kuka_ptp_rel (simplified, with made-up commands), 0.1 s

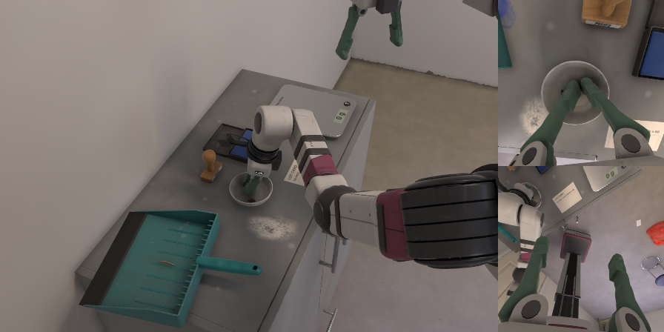R joints 102 -1 20 -158 115 -152, 524 52 1156, 0 0 -100, 0 -100 0, 100. L joints 40 7 58 -4 -89 75, 563 293 825, 17 21 -96, 92 -39 8, 4. Torso joints 773. Camera -174 520 1653, 68 -21 -70, -34 -94 -4

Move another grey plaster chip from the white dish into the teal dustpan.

R: PTP_REL {A1 0.19, A2 0.02, A3 -0.49, A4 0.02, A5 -0.27, A6 -0.12}
L: PTP_REL {A1 0.07, A2 0.00, A3 -0.17, A4 0.01, A5 0.08, A6 0.01}
L: GRIP(7.0)
